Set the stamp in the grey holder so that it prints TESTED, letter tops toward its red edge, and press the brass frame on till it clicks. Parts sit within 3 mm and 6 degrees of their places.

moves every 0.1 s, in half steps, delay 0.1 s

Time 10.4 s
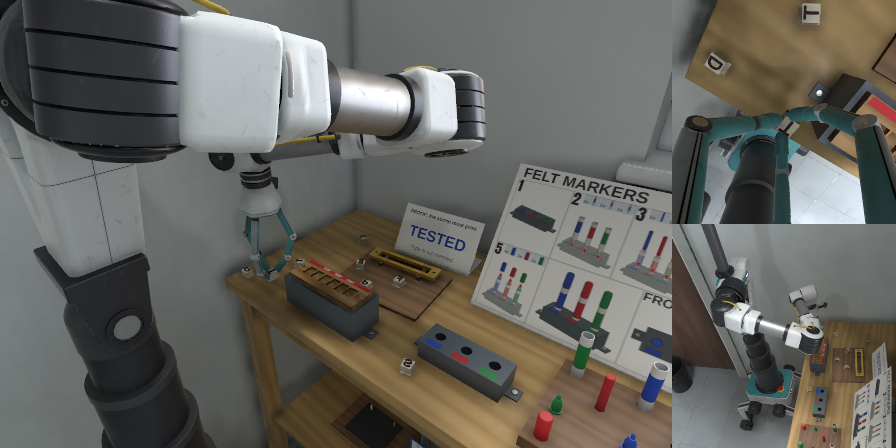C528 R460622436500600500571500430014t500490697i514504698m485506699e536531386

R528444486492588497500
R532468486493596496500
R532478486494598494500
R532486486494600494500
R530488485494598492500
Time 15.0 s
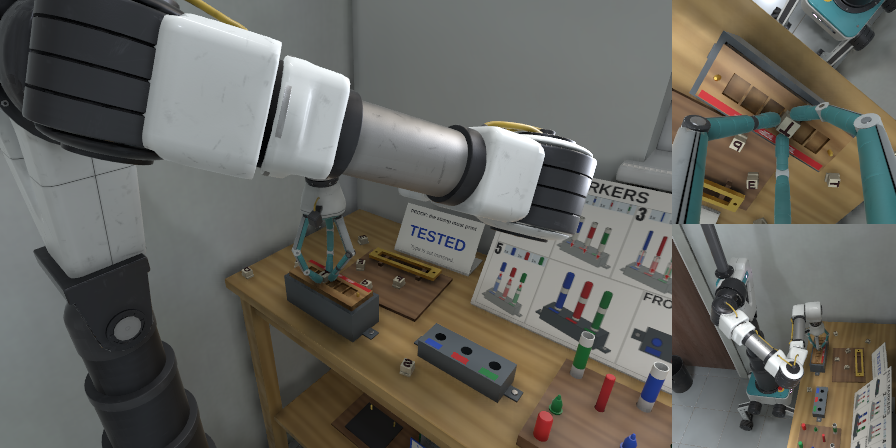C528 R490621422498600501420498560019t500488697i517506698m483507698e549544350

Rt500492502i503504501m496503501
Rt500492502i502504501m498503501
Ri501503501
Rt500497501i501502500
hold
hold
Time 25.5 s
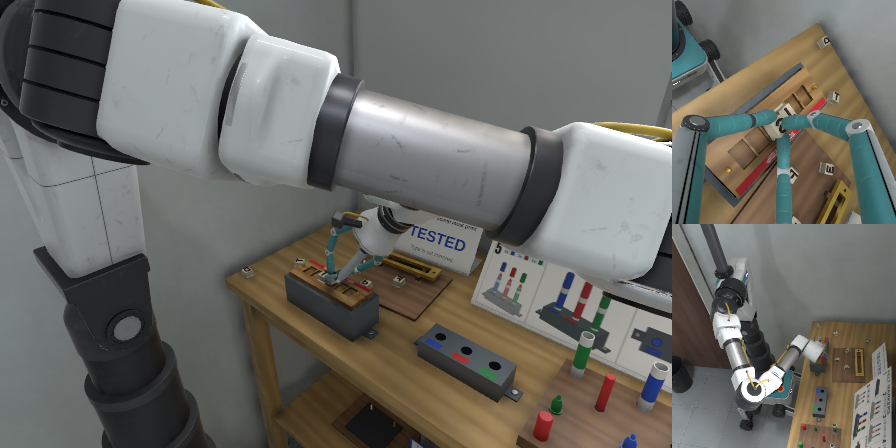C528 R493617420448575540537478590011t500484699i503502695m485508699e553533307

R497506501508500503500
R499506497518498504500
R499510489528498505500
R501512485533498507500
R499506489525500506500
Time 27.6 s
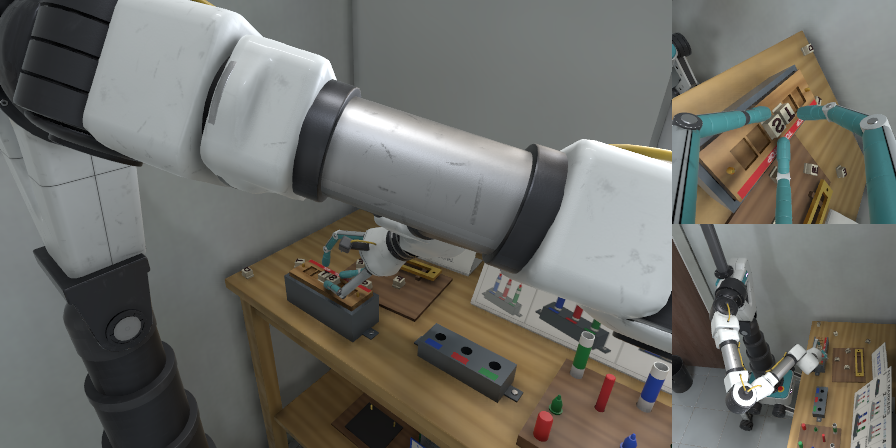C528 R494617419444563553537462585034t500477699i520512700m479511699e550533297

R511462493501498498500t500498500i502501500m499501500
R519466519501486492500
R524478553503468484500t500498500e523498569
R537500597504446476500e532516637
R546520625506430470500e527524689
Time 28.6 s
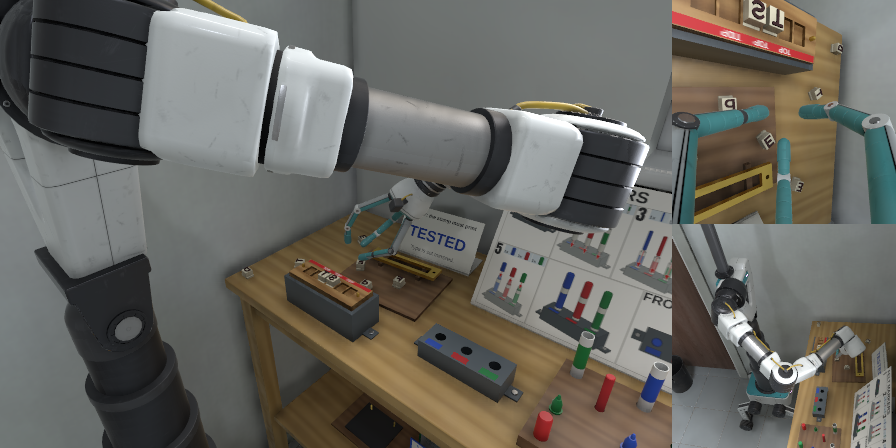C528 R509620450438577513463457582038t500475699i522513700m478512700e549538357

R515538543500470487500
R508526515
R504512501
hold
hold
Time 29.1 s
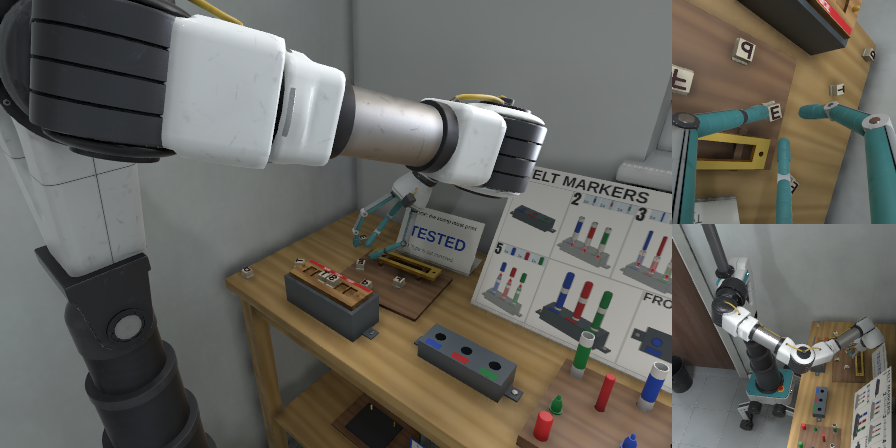C528 R512626457441581501446459574038t500475699i522513700m478512700e544540368

hold
R486508497e499500502
R474518495
R472526495
R478528497
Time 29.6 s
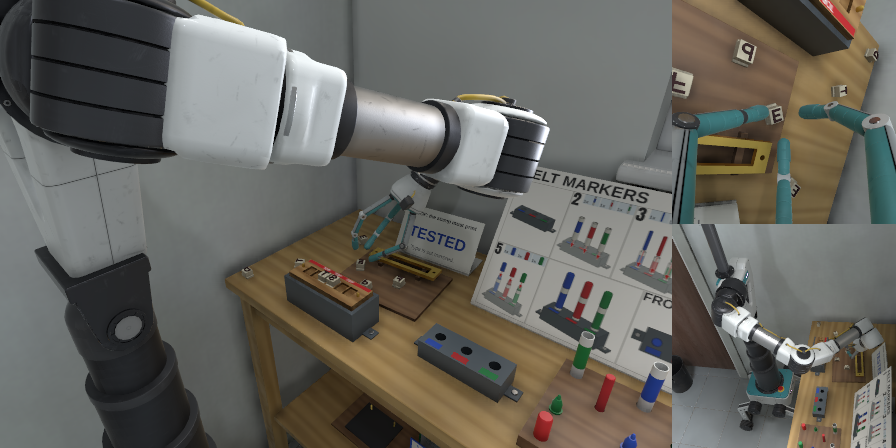C528 R510629456442581502446460574038t500475699i522513700m478512700e544541368

R485528499
R489524501
R494514500
R496508501t500503500i497498500m503499500
Rt500508500i493496500m507496500
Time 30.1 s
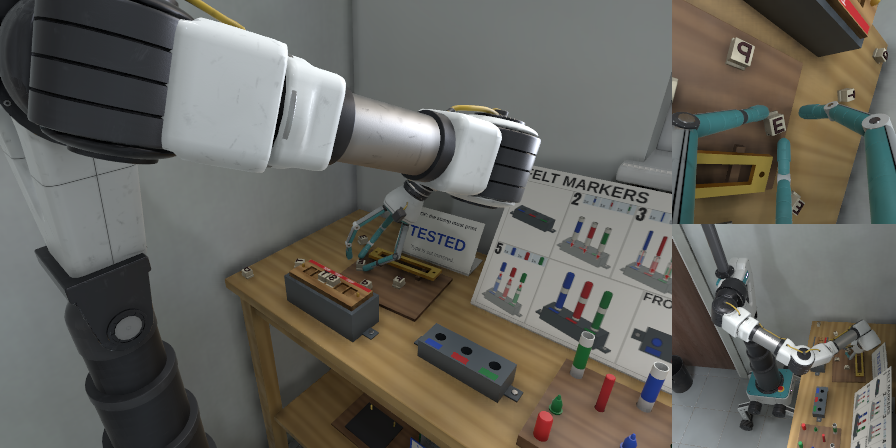C528 R508634456441581502446460574037t500475699i522513700m478512700e543543368

Rt500512500i489494500m510494500
R496498499t500503500i499499500m502499500
Rt500504499i495497498m506496498
Rt500507497i491495496m511492495
R498496499t500510496i487493495m513491495
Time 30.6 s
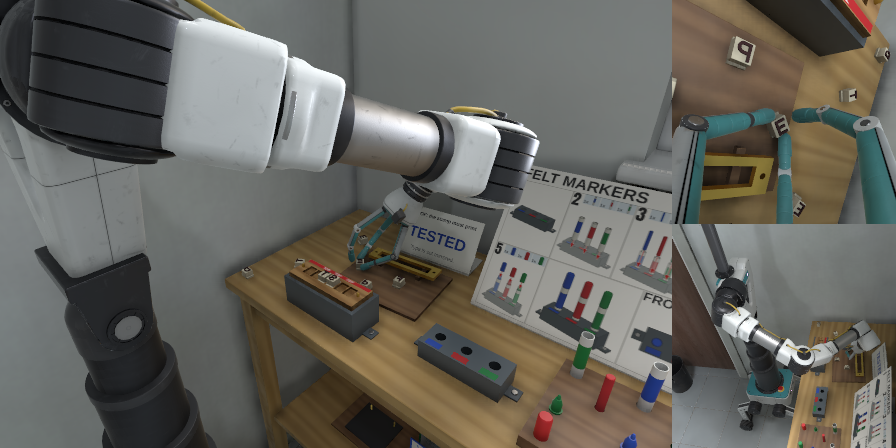C528 R507634456442581502446460574020t500483699i513507699m486509699e543544368

R498490499m510491496
R498480499t500511497m509488496
R497468501i497498499m509487495
R496460499m508486495
R489454490497508497500e520472479
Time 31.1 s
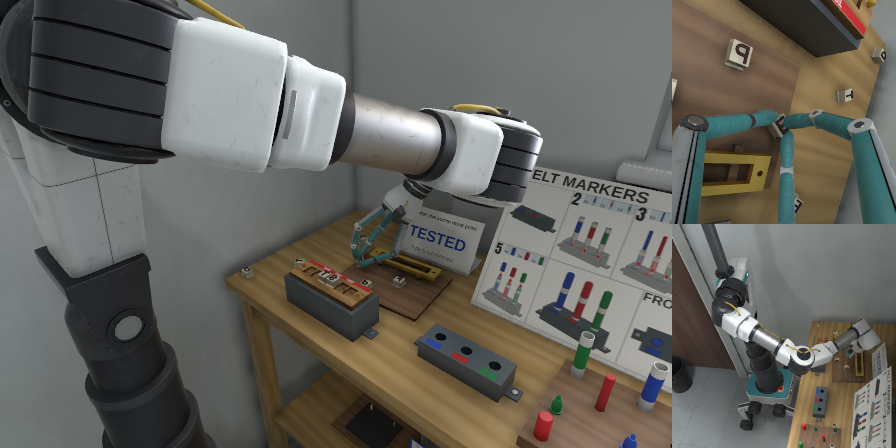C528 R507631456442581502446460574011t500484699i505503696m489510699e544542367

R479452476495518496500m508485496e529468457
R460450455490534492500e540462431
R447452438488546492500
R438454428486554491500i499499500m509485495
R436456428488558492500
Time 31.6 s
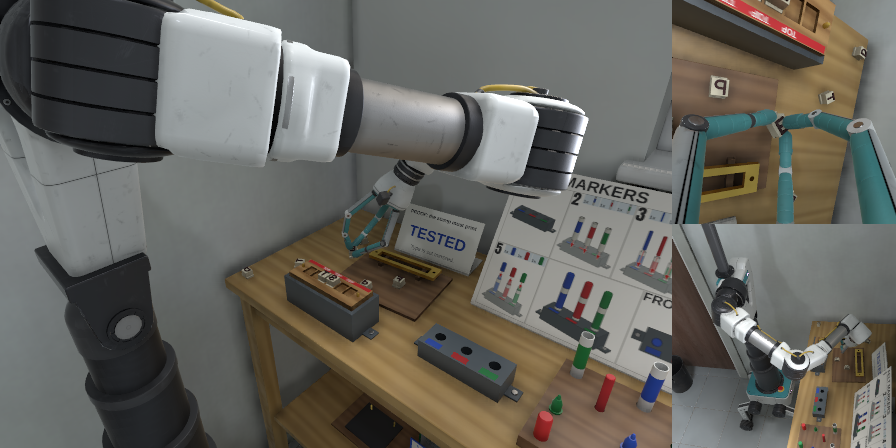C528 R501621448447585509462467586011t500484699i504503695m488509699e552533352

R435458430489558494500
R435462430491556495500i499500500m508484494
R436466432491556495500e511486430
R440472435492552493500
R453482452493542496500
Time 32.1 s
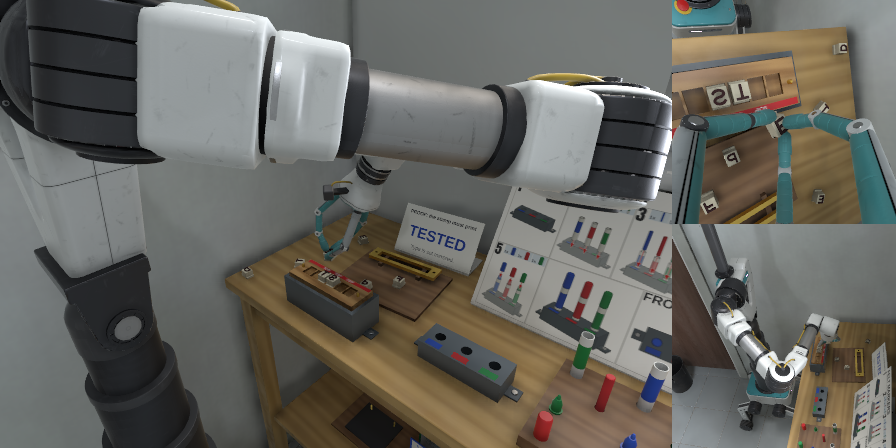C528 R489613433460589523501476597012t500484699i504503696m487508699e556529335

R468496470497528497500i501499501m510485495
R484504486498514499500
hold
hold
hold
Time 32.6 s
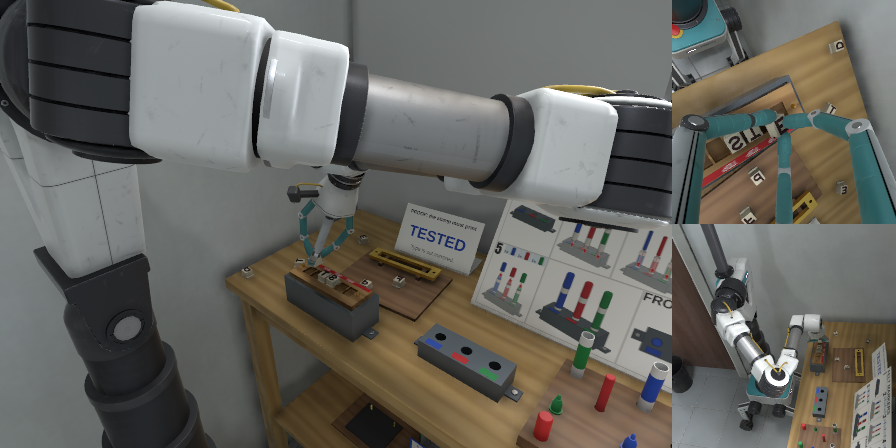C528 R484612428466590527517478596012t500484699i504502697m486508699e555532332

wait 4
R500498500
hold
hold
hold
R501500498499500508500
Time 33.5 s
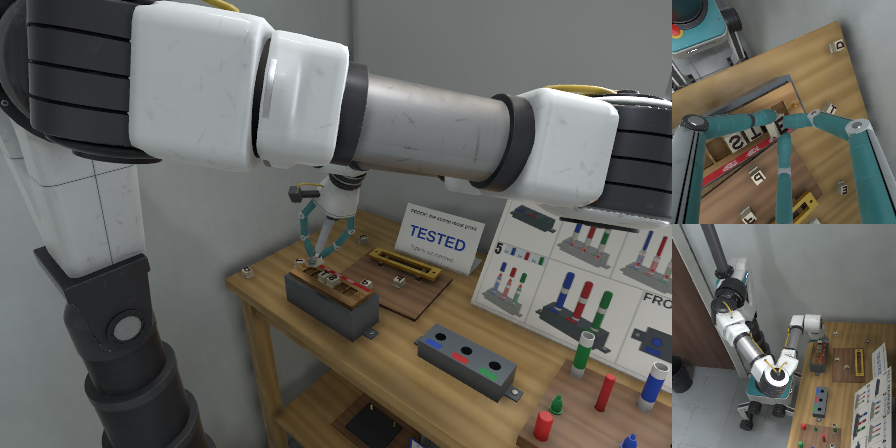C528 R484612428466590527517478596012t500484699i504502697m486508699e555531332

R504504495499500515500
R504508493500502519500
R501512496501500517500
R500516500501500511500
R497518501
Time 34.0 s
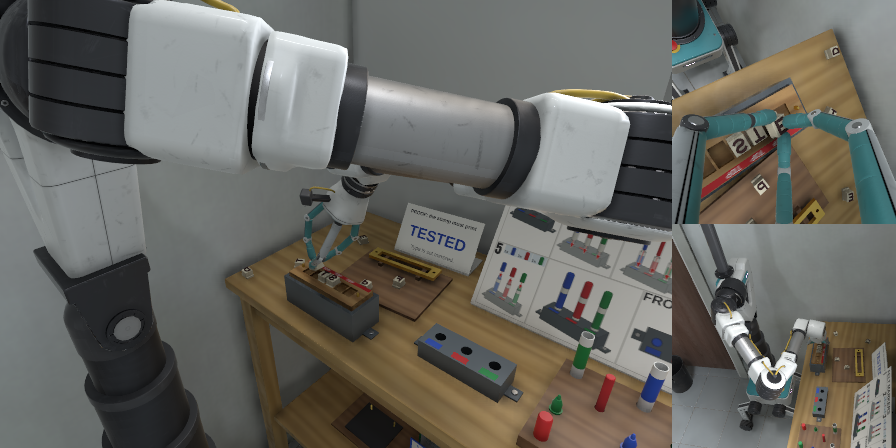C528 R485614427456586527519480596012t500484699i504502697m486508699e555532327

R498516499i501500500m510486494
R496512499
R497508501
R497504503
R496504505
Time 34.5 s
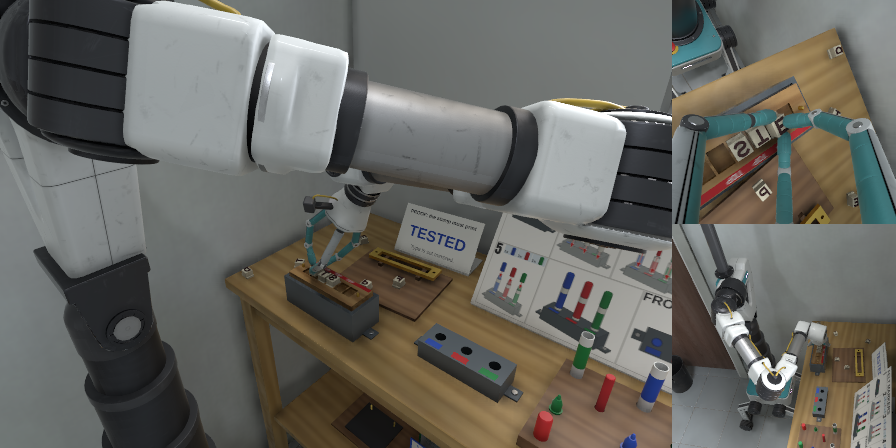C528 R485617428455585527520480596012t500484699i505503696m487508699e555534328

R497504503
R498504499508500503500
R499506496516500503500
R501510490527500507500
R500512487533498507500
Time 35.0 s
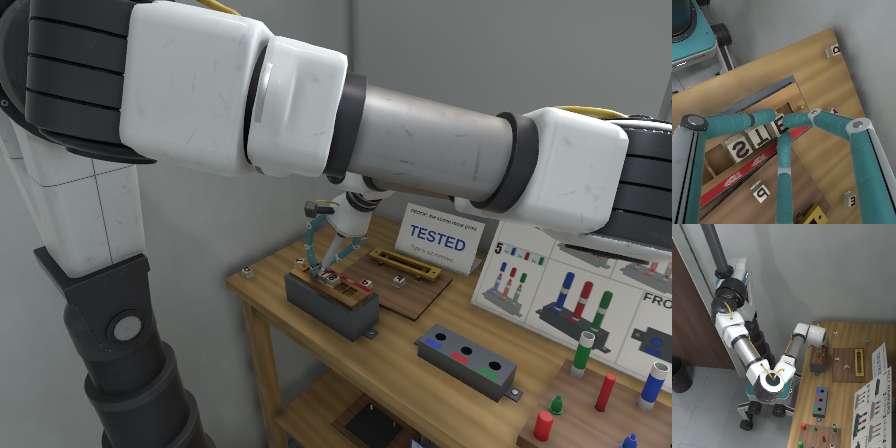C528 R485618428454582534520472594012t500483699i505502696m488508698e554535322

R499510489527498507500
R497500495t499509497m507490497
R496496499t500503499m503497499
R496494501t500499500m499500500
Rt500498500i501501500m499500500
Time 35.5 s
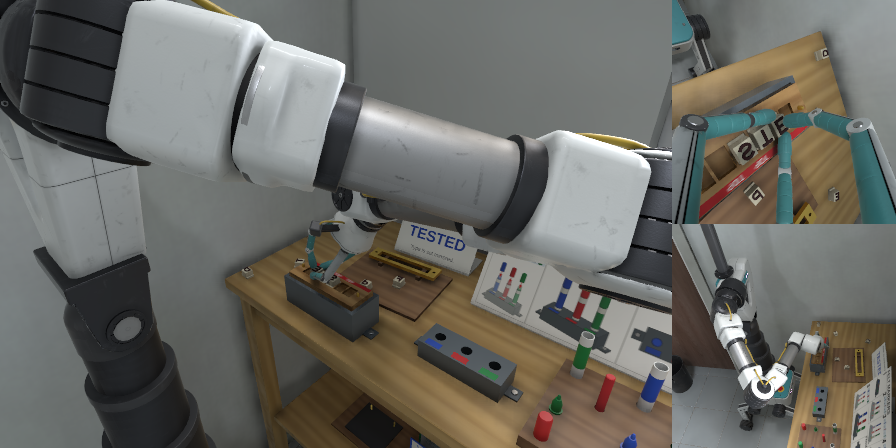C528 R485619427451576543520462590014t500482699i505503696m486509699e553537315

R498494499t500498500i502501500m499500500
Rt500498500i503502500m498500499
R498496499t500495500i507504501m495502500
Ri510506502
Rt500498500i510506502
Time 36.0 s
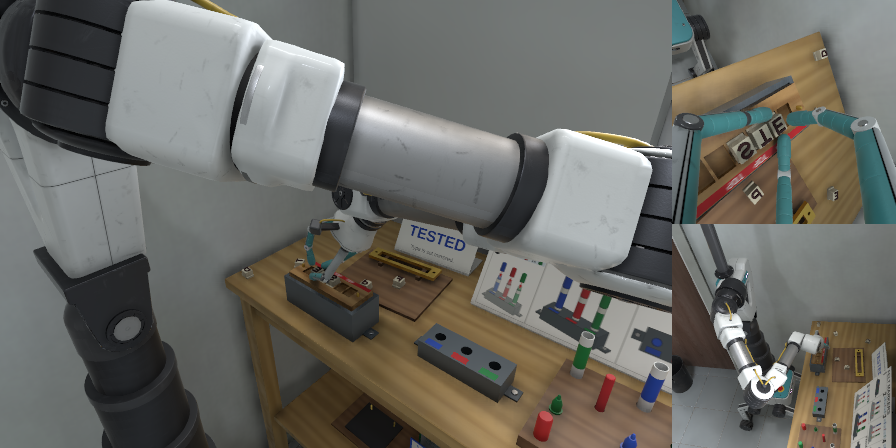C528 R485618427451576543520462590027t500476699i513507697m482511699e553537315

hold
hold
R498488499i502501501m499500501
R501478496i501501501
R506466494
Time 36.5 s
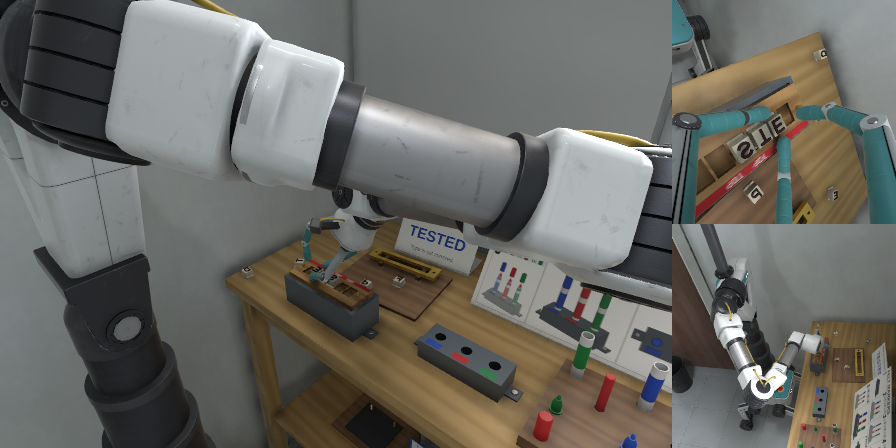C528 R485617427451576543520462590034t500476699i520511699m480511700e553536314

R504460495500498500500t500498500i502502500m498501500
R489464509500488500500e509474518
R465476528499474502500e512482559
R438500551499454504500e510496615
R418518567496440505500
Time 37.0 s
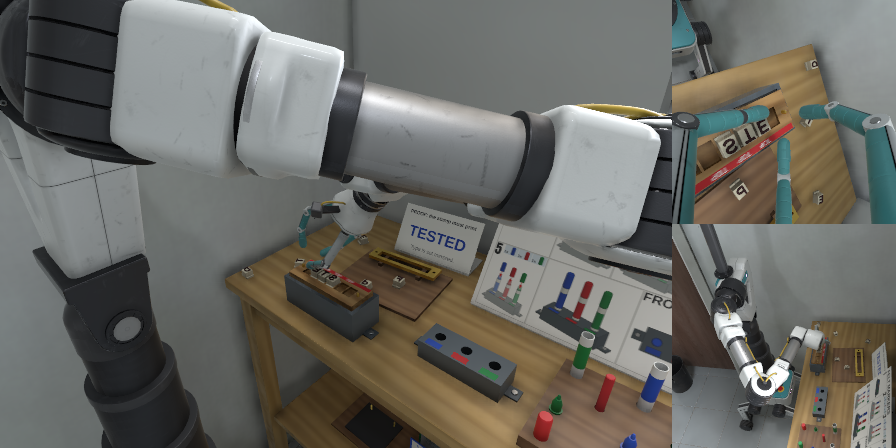C528 R481611430444575535508462592038t500475699i522513699m478512700e555532323

R404528577494432506500
R399532580492428506500
R398534577492428506500
R398536575494430506500
R399540574496434505500e394540677
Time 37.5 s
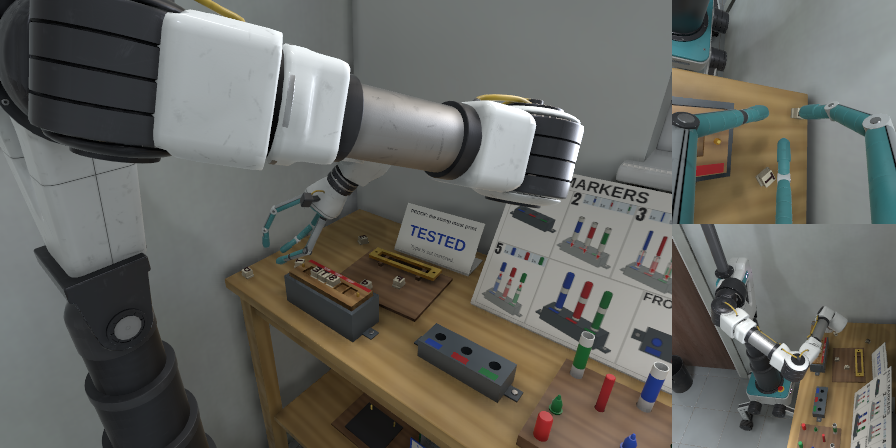C528 R459619445431573496460466585038t500475699i522513699m478512700e544541367

R405544569499440504500e382534661
R428542550501456503500
R459538528502474501500
R486524510
hold
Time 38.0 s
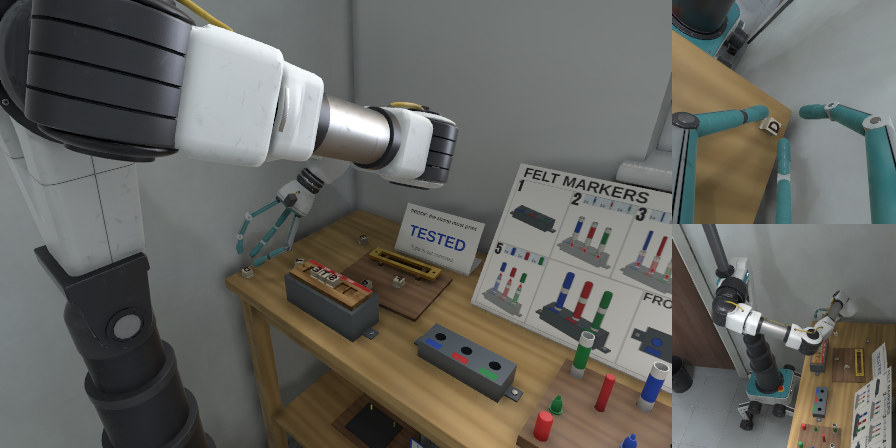C528 R445628454434570475436465569038t500475699i522513699m478512700e525547390

hold
hold
hold
R487510508500498500500
R476522515500496500500
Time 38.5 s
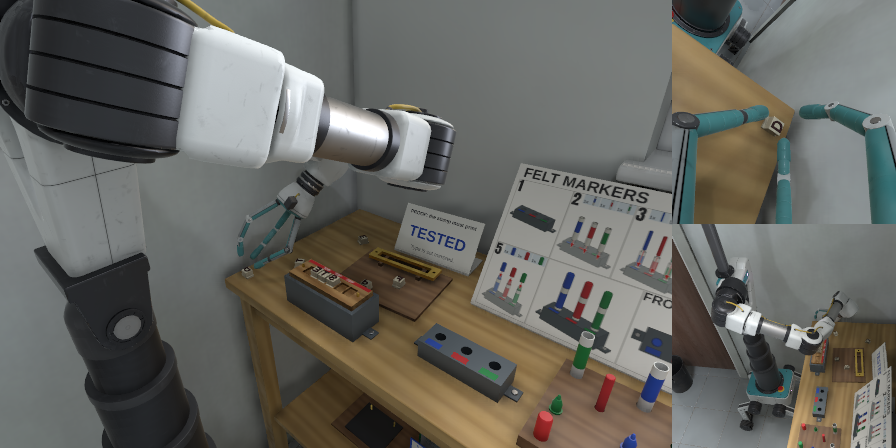C528 R445628454434571475436465568038t500475699i522513699m478512700e525547391

R472532514
R478532508
R485528499
R489522496
R492514497
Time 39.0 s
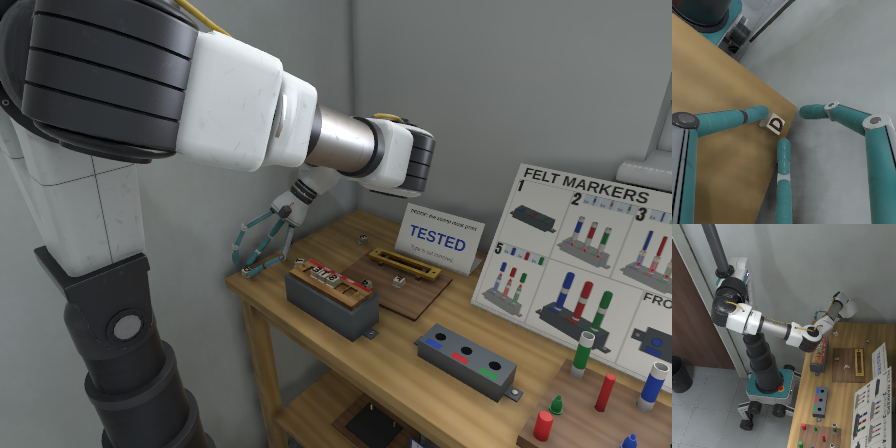C528 R441635455434571474435465567038t500475699i522513699m478512700e519552393

R494508498t500502500i498498500m503498500
Rt500508500i493496500m508496500
Rt500511500i490494500m511494500
Rt500511500i490494500m505497500
Rt500499500i496497500m501499499
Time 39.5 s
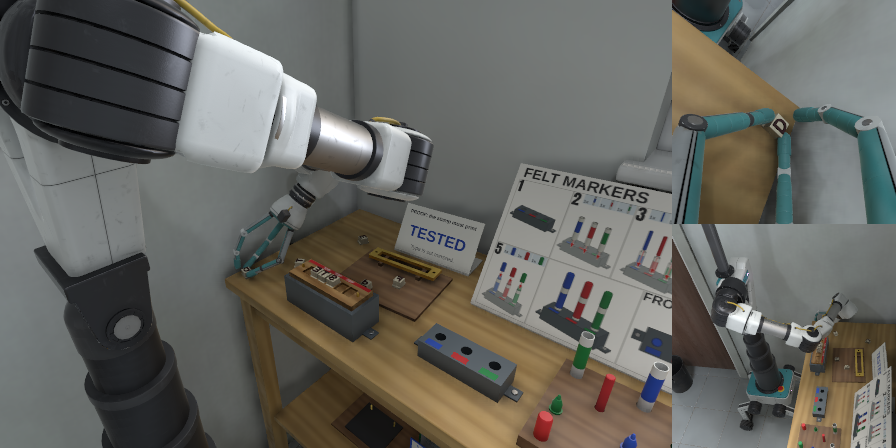C528 R440636455434571474435465567020t500484700i512507700m485510701e519552393

Rt500502499i499499499m505496498
Rt500505498i495497497m511492496
Rt500512496i490494495m514491495
R498498499t500514496i489494496m514490495
R498490499i494497498m511488495
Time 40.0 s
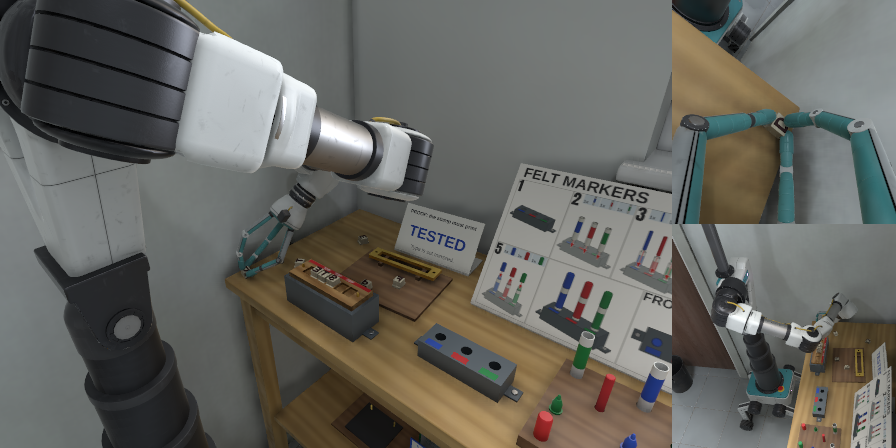C528 R440636455434571474435465567011t500484699i505503696m489511699e519552393

R498482499m511486495
R498470499t500509497i498498499m509487495
R499462497501502498500t500507498i500499500m506488497e518476498
R514452490497514495500m506487497e542466481
R534448475492528493500t500508497e568460453
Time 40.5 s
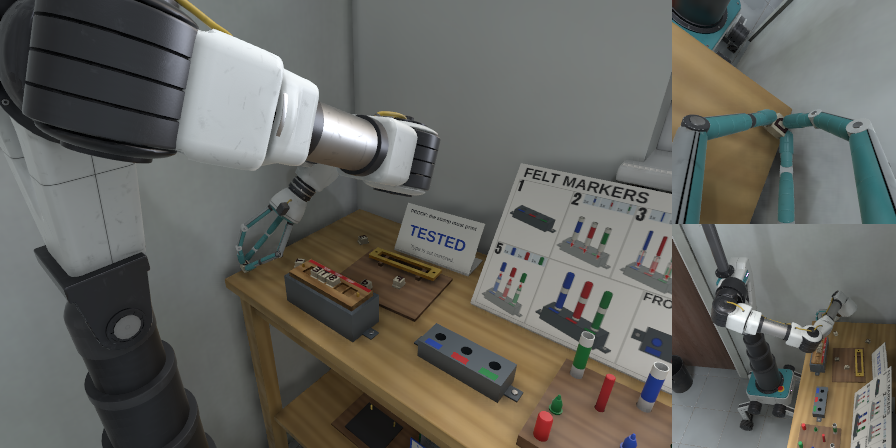C528 R441630455435572475436466569012t500484699i505503696m488510700e523548392

R565446457489554490500t500509497e605454407
R586446440487574487500i498499499m509488495e623442366
R598446430490586486500t500510497i496498499m511487495
R595448426491588489500i496498498m512487494
R585454430495586490500t500511497
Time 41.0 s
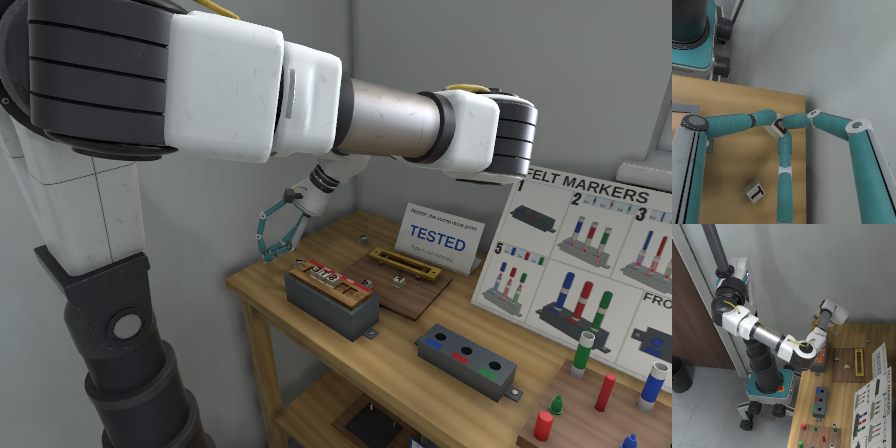C528 R460619444437578506480477595011t500484699i504502696m487509700e548535363

R576458437496582492500m512486494
R569462441496578492500
R564466448496574494500
R549480460496558494500
R532496475497538497500
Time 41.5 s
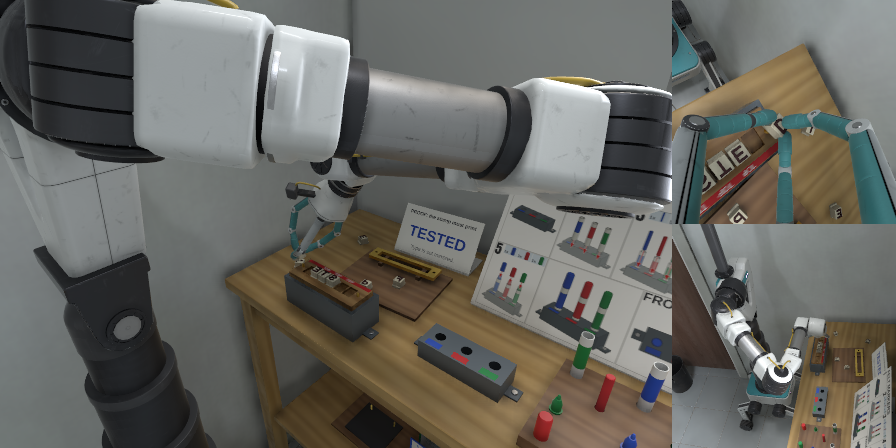C528 R478612433455582536535479591011t500484699i504502696m487509700e556531331

R516502489
R505502497498508499500
R500500500500502500500
hold
hold
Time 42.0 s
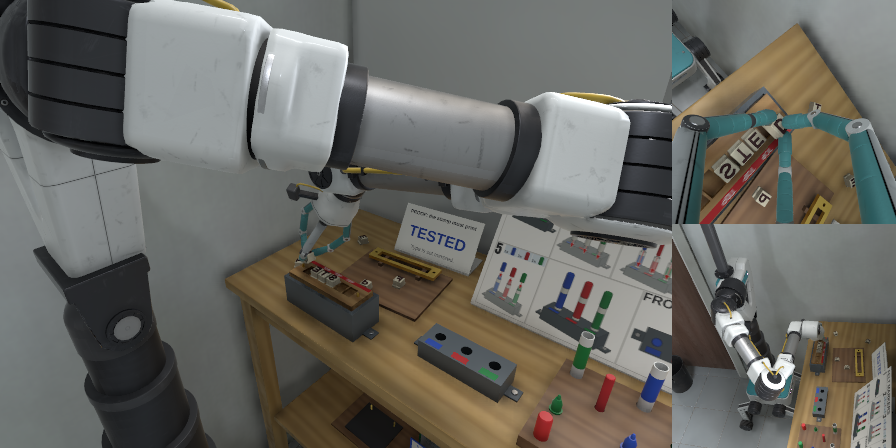C528 R480612432458582539542480588011t500484699i504502696m487509700e555532327

R499506497499510502500
R499514496499518504500
R497520495499516504500
R499520497
R498516499
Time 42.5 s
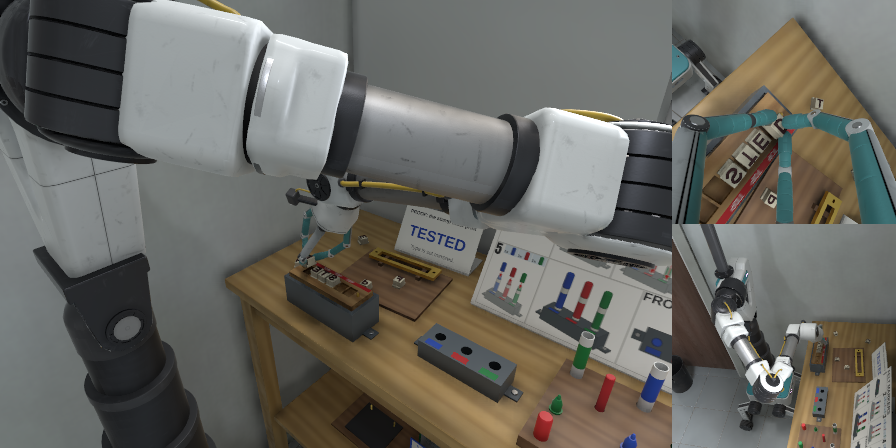C528 R481615431460582542550481585011t500484699i504502696m487509700e554536324

R497512501
R497508501
R497506503i497498499m511485494
R497504503
R497504503502500501500e501498498
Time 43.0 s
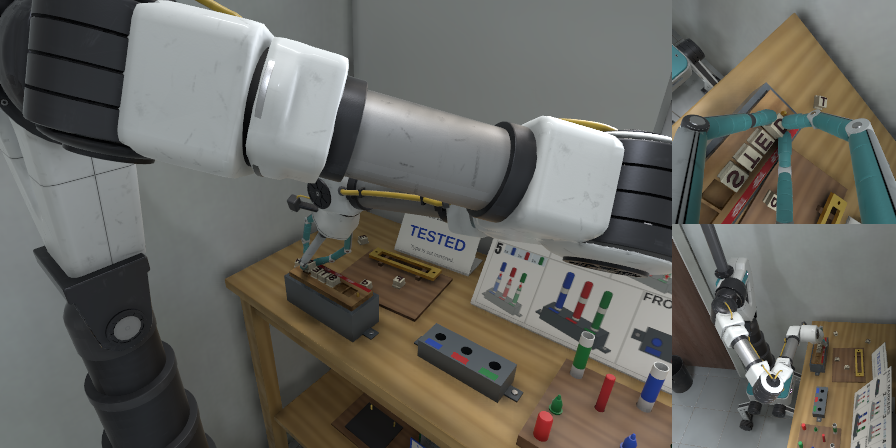C528 R481618432460582542550481585011t500484699i504502696m487508700e554537325

R497504501508500503500e500500481
R499506497516500503500
R501510490527498507500
R501512485533498507500
R500508487528498505500
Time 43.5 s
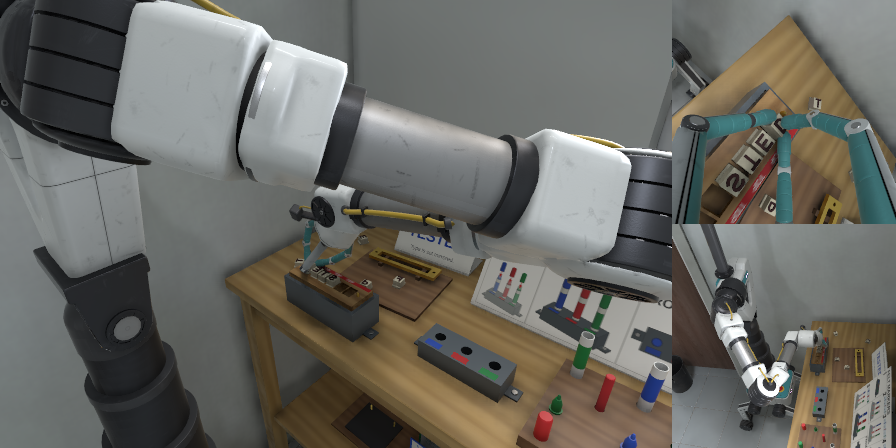C528 R481619432457573552550471582011t500484699i503501696m487508700e552540316

R498502493514500503500t500509497i499499500m509489496
Rt500503499i499500500m503496499
R497496501t500499500i501500500m499500500
Rt500499500i501501500m499500500
R497494501t500498500i502501500m498500500
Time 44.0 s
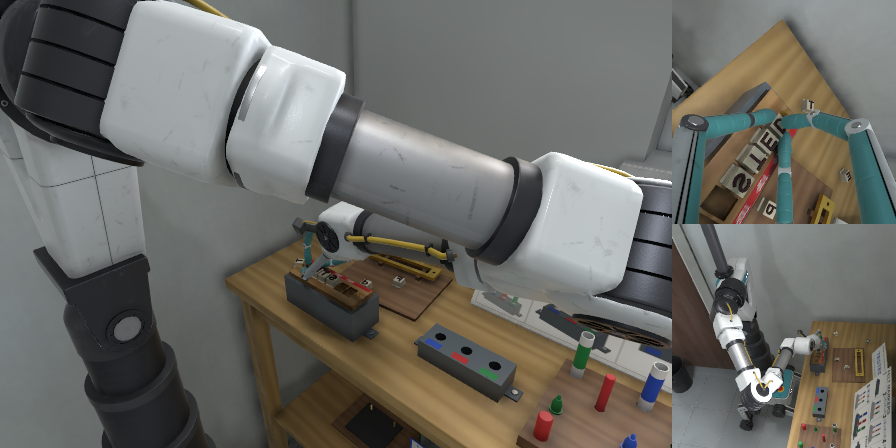C528 R481619431456569557551467580014t500482700i504502696m485509700e551541312

R496494501t500498500i503502500m498501500
Rt500495500i507504501m495502499
Rt500495500i512507502m495503499
R498498499t500497500i511507503m497502500
Ri508505502
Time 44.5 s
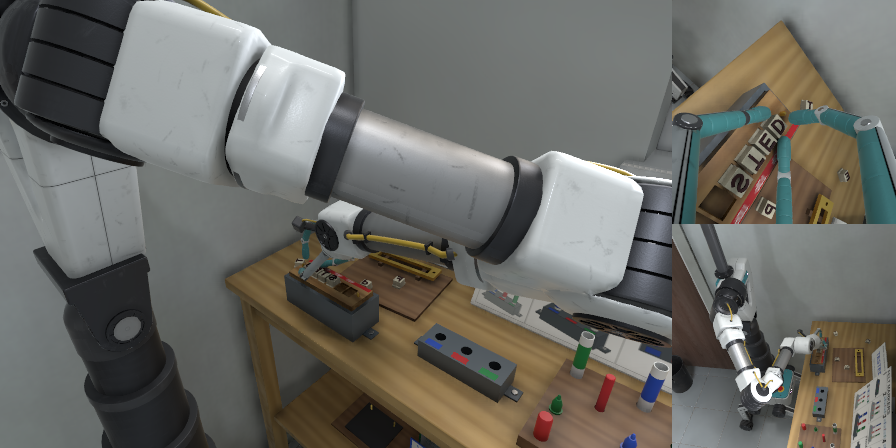C528 R481618431456569557551467580031t500476700i516509698m480512699e551541312

hold
Ri502501501
R498496499i501501501
R499488497
R500480494
R502468488
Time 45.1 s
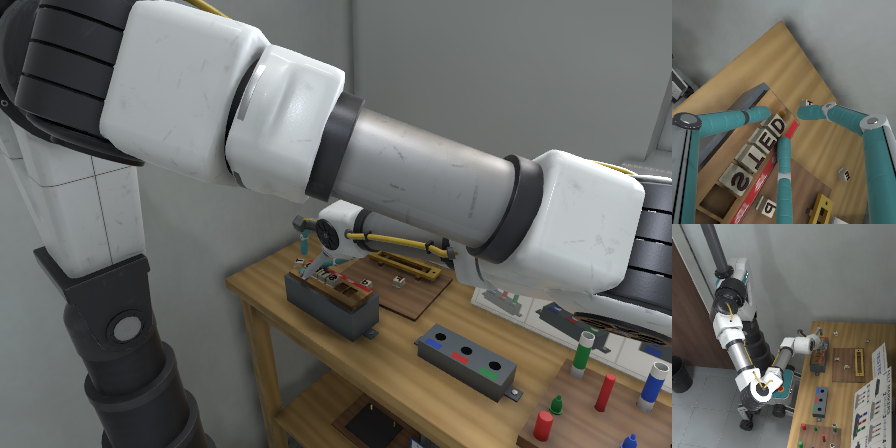C528 R481617431456569557551467580034t500476700i520512700m480512700e551540311

R504462489
R513466513498502499500
R522480548497506497500
R534502587493510496500e512500576
R546522613490514492500e510506601
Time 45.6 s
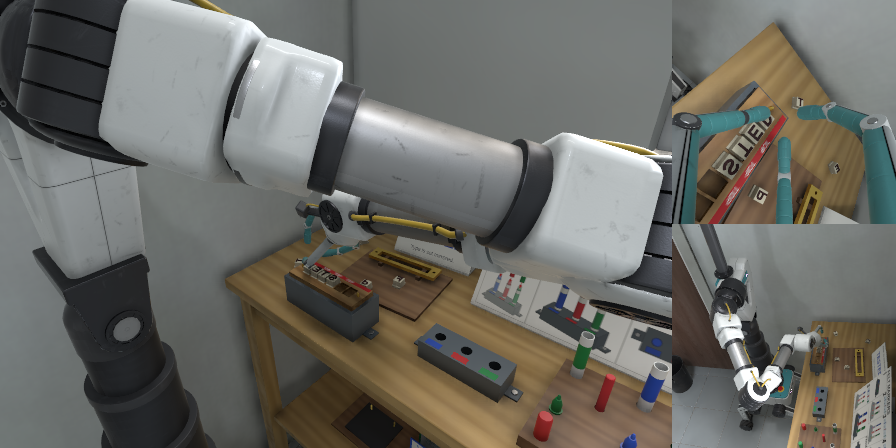C528 R485612434458571557552468579034t500476700i520512700m480512700e553537316

R552532627490518492500e502516613
R553536630490520492500e493520614
R553538630491520490500e487518614
R555538631491518490500e482514616
R555538631491518490500e474514616
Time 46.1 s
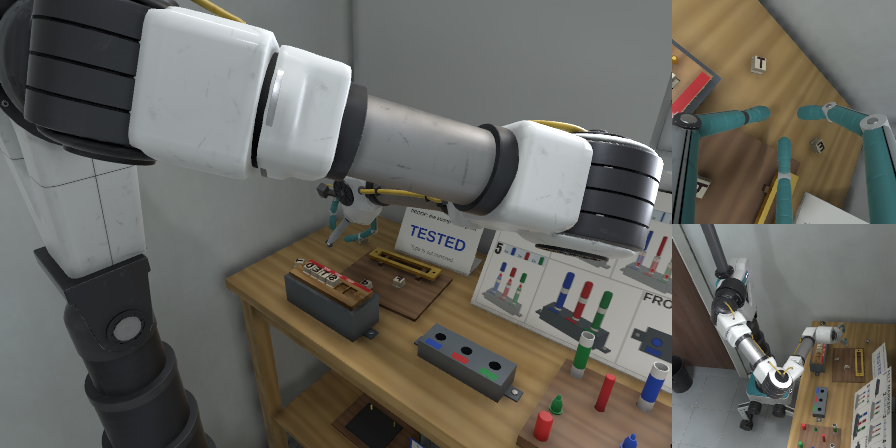C528 R498620463469577556560471574034t500476700i520512700m480512700e552541343

R551538625491518490500e469512612
R540528600494516492500e470510589
R528520568496512492500e477506562
R514508534
R504502512
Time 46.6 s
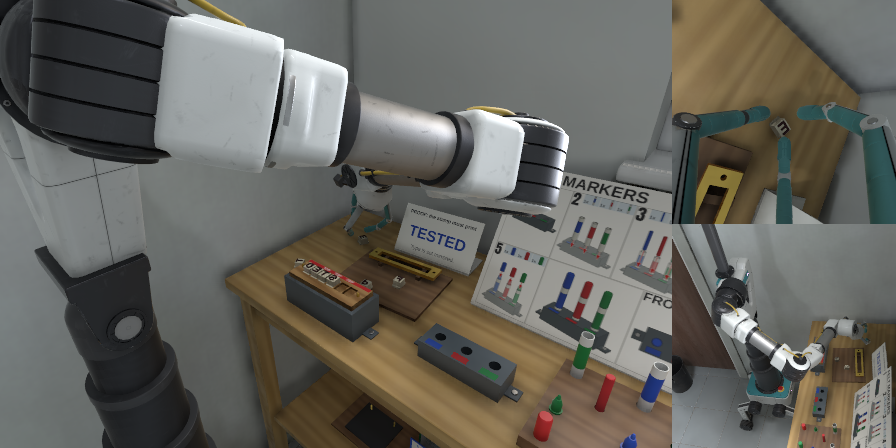C528 R509628486479582554567472569034t500476700i520512700m480512700e546542362

hold
hold
hold
R504510508
R512522515500498500500
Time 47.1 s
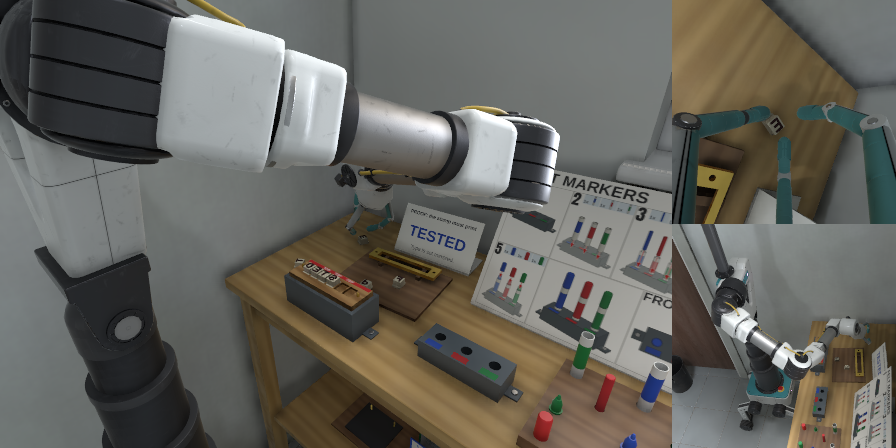C528 R509628486480582554567471568034t500476700i520512700m480512700e546543362

R509532516
R502532513
R495528509
R496520507
R494514504
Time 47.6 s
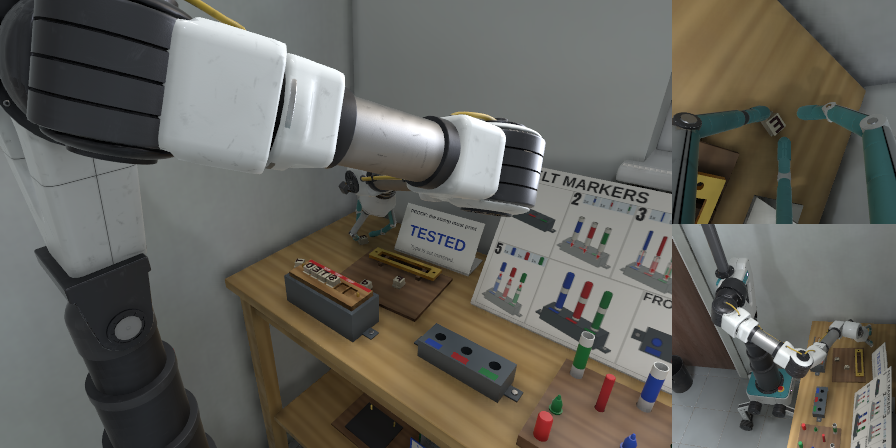C528 R511635489479582554566471569034t500476700i520512700m480512700e543546365

R497508503t500503500i497498500m503498500
Rt500509500i492496500m508495500
Rt500512500i490494500m510494500
Rt500504499i495497498m506496498
Rt500506497i492495496m510493495
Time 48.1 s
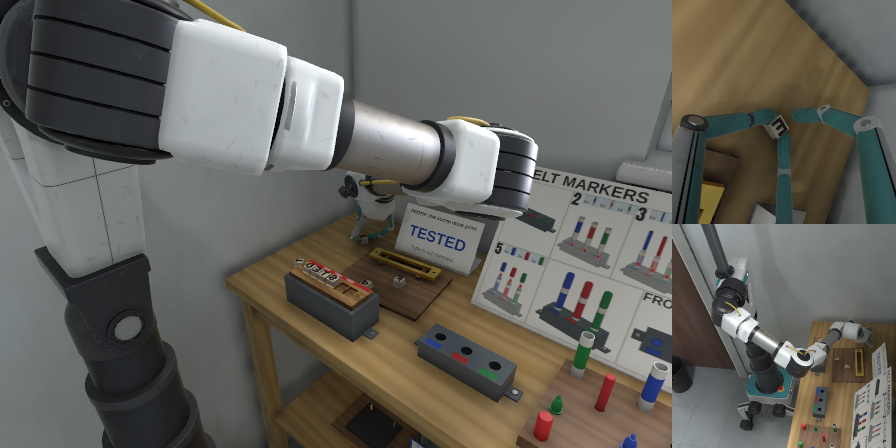C528 R511637490480582554566471569018t500484700i512507700m486510701e543546366

Rt500509496i490494495m514489493
Rt500511496m511490495
R496490499t500511497m509488496
R496480499
R497468501t500507498i499500500m505490497
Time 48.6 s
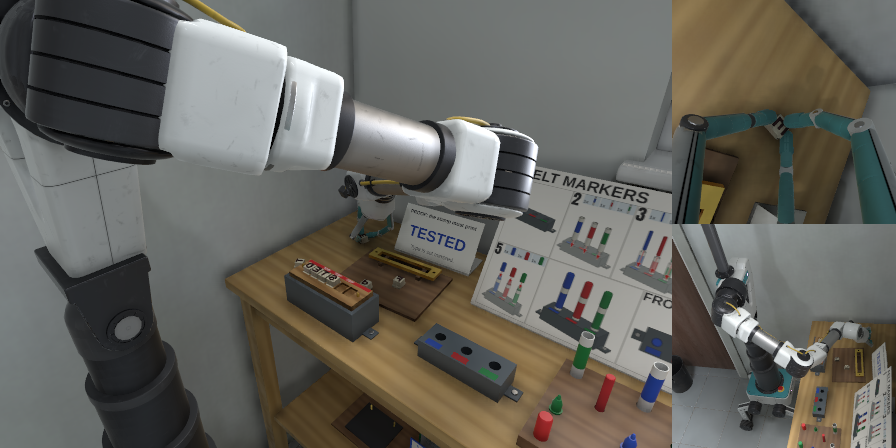C528 R511636490480582554566471569012t500484699i506503696m489510699e543546366

R496462499501498498500i500500501m505489497
R494458487500486487500
R491460472498468474500m506489497e520450498
R488462454498448457500e523434499
R486468442495432446500
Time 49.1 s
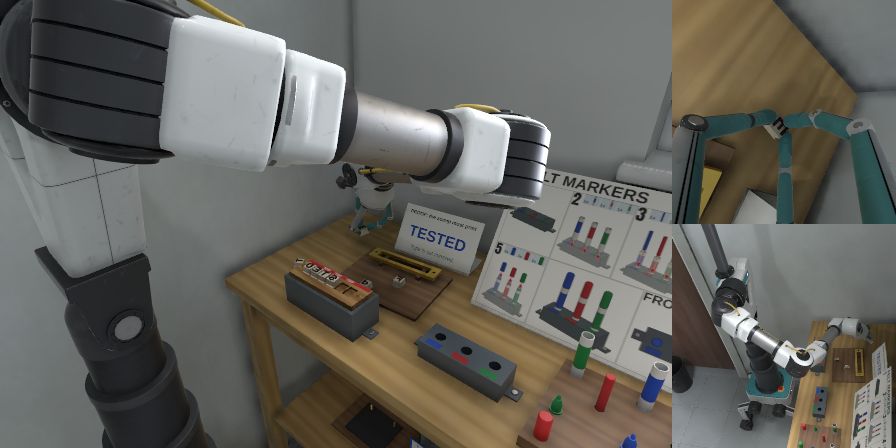C528 R510628487482584551554465576013t500484699i506503697m487509699e546538365

R482472435493420441500t500508498i499499499m507488496
R481474432490416442500
R481476432489414446500t500510497i497498498m509487495e511418510
R483476431486414447500t500511497m511487495e505418516
R483476433484412448500i497498499m511486495e498418525
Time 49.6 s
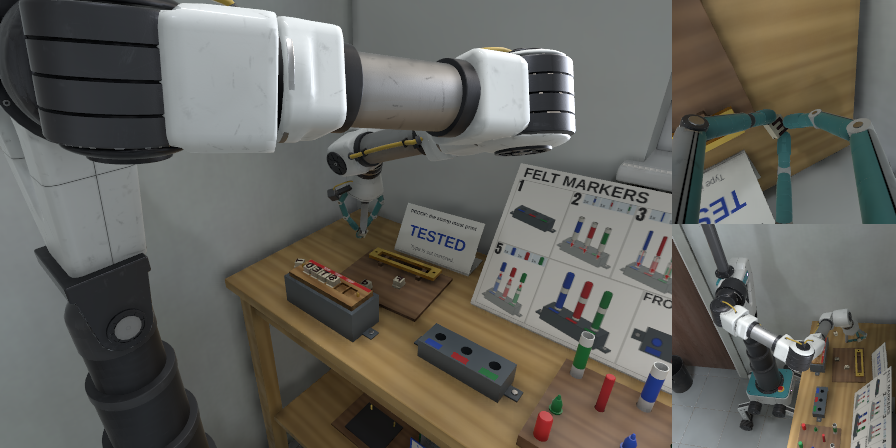C528 R507623471493592539482461590012t500484699i505503696m487508699e550521366

R481478432481412451500e492420529
R480478434477412454500i499499500e487420533
R483480433475412456500e481420538
R482480435470410458500
R482482435467410461500
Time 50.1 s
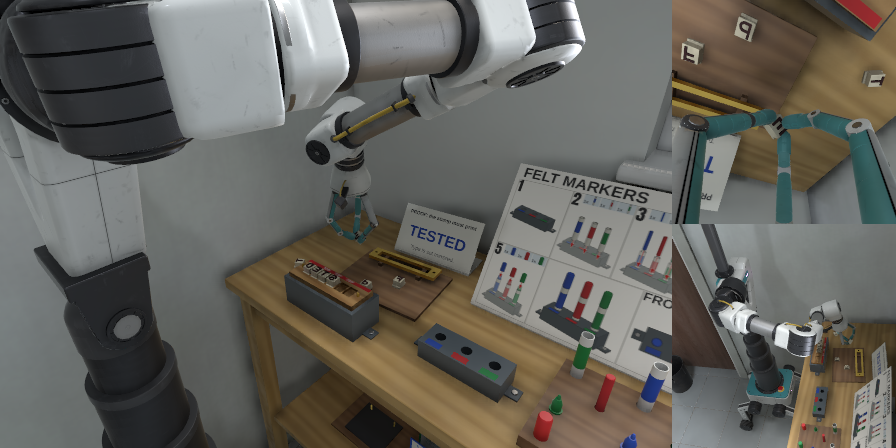C528 R505619455506597524418491557011t500484699i504502696m487508700e547503373

R482480435463410464500
R482480435460410469500e471458537
R482480435456410475500e475470532
R482482435455410478500e470468534
R482484435453410484500
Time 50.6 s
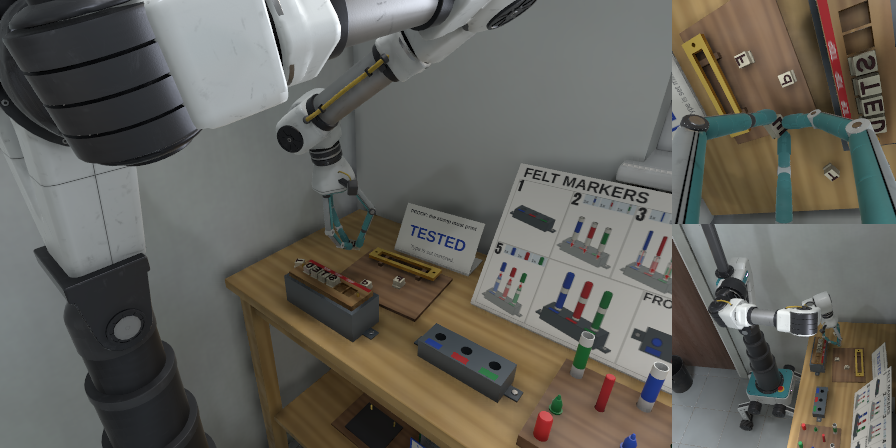C528 R502615439521598504403521488011t500484699i504502696m487508700e540492382

R481484432451410488500
R482484435450410492500
R483486433449412495500
R484490435450414498500i501500500
R485496438451420500500e469484530
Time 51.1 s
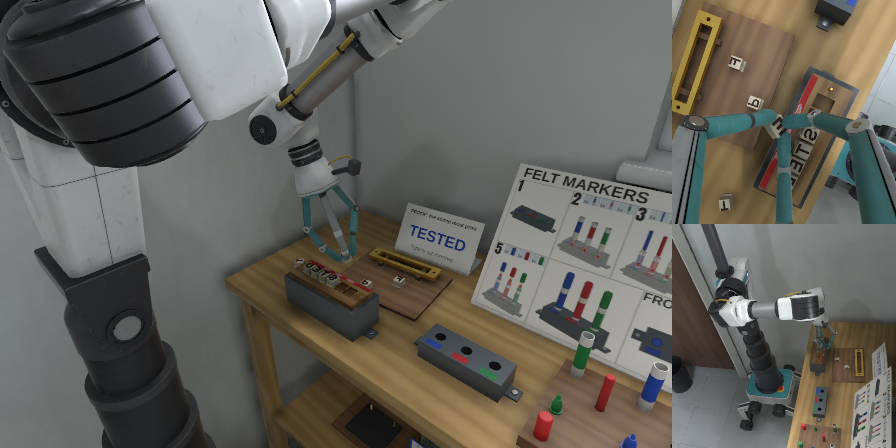C528 R500611423531594486438509422011t500484699i504502696m487508700e532485389

R488506454461440502500
R491514470474462502500
R494512485487482502500
hold
hold
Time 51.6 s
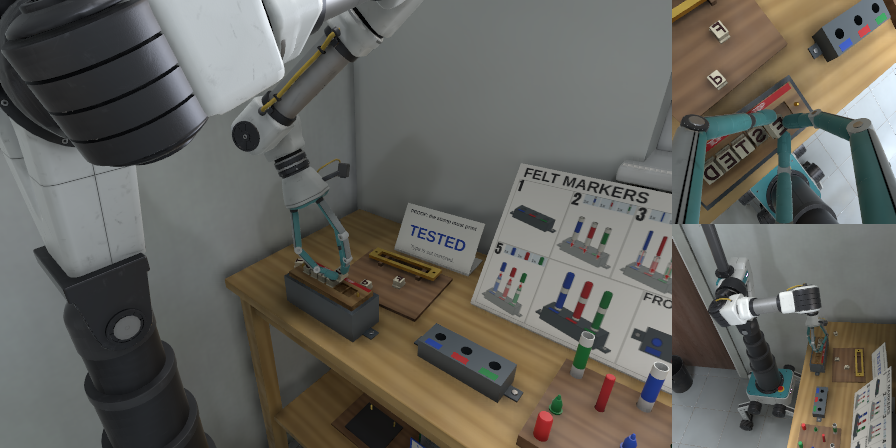C528 R499613414537590477470489405012t500484699i505502696m487508700e528485393

hold
hold
R497504503497502495500
R496510505494506494500
R496516505
R497518503
